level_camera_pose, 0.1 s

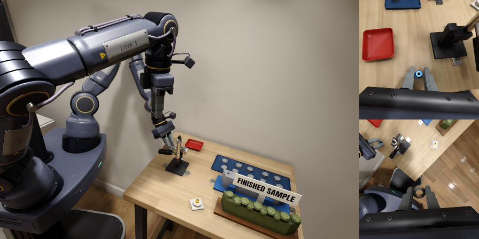R -45 262 519, 0 100 0, 42 0 -91, 27. L 13 582 780, 48 81 -32, -56 0 -83, 19. Base. Camera 606, 4 48 88, 100 -9 0
R489565380500600500542500409027 L503645445548581468444500417019 B500500500

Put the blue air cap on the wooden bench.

R489565380500600500542500409000 L503645445548581468444500417027
